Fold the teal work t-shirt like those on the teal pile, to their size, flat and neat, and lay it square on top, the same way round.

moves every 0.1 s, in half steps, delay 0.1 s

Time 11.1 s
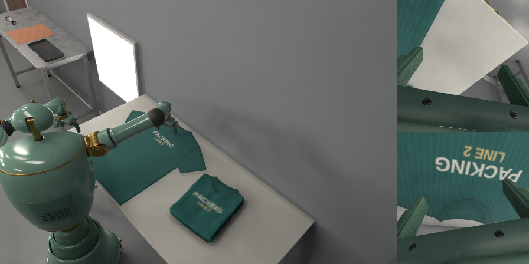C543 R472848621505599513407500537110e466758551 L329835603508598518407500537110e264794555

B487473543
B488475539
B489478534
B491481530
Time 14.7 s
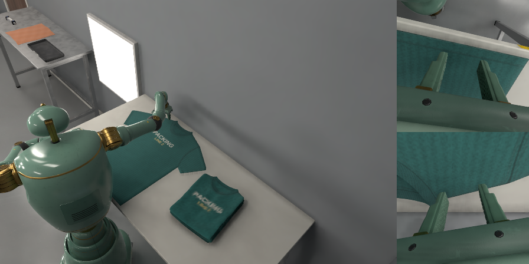C543 R467866674512597521412500548045e456806591 L354867566500600500431500572045e288813535

hold
R500498500 L501500498
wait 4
R500502500 L500502500
R500506500 L500506500
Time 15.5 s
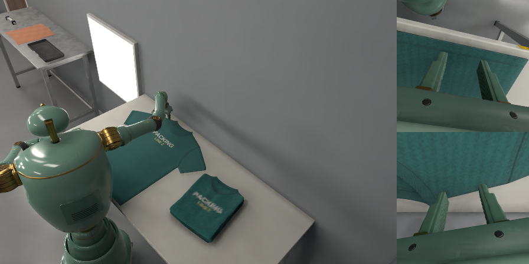C543 R467866674512597522412500548045e457806591 L354866566500600500431500572045e288813535

R501510498 L501510498
R501510498 L501510498e502514494
R501510498 L501510498
R498510499 L500512500
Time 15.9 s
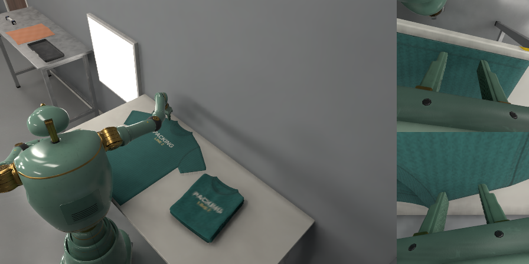C543 R467869674512597522412500548045e456806591 L354869566500600500431500572045e288814535

R500512500 L500512500
R500512500 L501512498
R501510498 L501510498
R501510498 L501510498
